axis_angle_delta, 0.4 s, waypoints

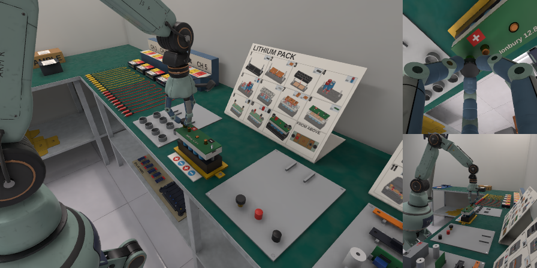R 404 55 113, 0 0 -100, -95 -32 0, 18, tips 0 -17 146, 15 8 146, -15 9 146. Base. Camera 73 -491 490, 48 67 -57, 79 -62 -5

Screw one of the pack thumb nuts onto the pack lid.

position: 0.0 0.0 -0.1; rotation: 0.01 0.08 1.00 0.3; gripper: 2.6; thumb: 0.0 -0.4 0.0; index: 0.3 0.2 0.0; middle: -0.3 0.2 0.0
base: 0.0 0.0 0.0
